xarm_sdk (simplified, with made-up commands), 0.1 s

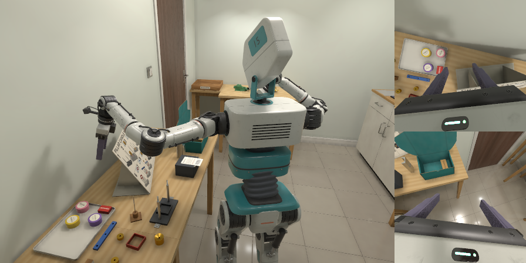R 513 -111 293, 40 40 -82, 71 -71 0, 128. L 106 749 256, 10 30 -95, 99 -1 11, 76. Base. Camera -926 415 810, 90 -11 -42, -12 -99 -1
right.set_servo_cartesian([512.8, -110.6, 293.1, -179.9, -34.8, 44.9])
right.set_gripper_position(850)
left.set_servo_cartesian([106.0, 748.9, 256.4, 173.5, -17.3, 91.6])
left.set_gripper_position(504)
base.move(0.0, 0.0, 0.0)

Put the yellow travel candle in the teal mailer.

right.set_servo_cartesian([512.9, -110.7, 293.0, -180.0, -34.8, 44.9])
left.set_servo_cartesian([66.9, 779.1, 213.5, 176.1, -17.3, 94.3])
